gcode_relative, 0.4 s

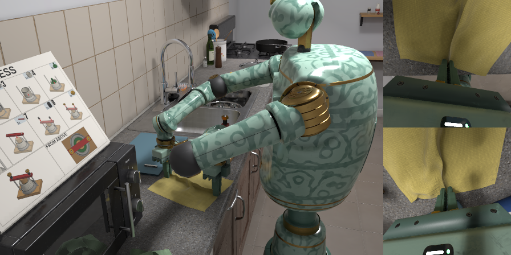R 495 -55 13, 0 1 -100, 42 91 1, 5. L 294 40 13, 1 -1 -100, -34 -94 0, 4. Base. Camera 128 1126 726, 20 -90 -39, -98 -21 -4

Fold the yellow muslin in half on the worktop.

T1 G91 G1 X0.6 Y0.1 Z6.2 A0.0 B0.0 C0.0 S0.0
T2 G91 G1 X0.5 Y0.0 Z5.2 A-0.1 B0.0 C-0.6 S0.0
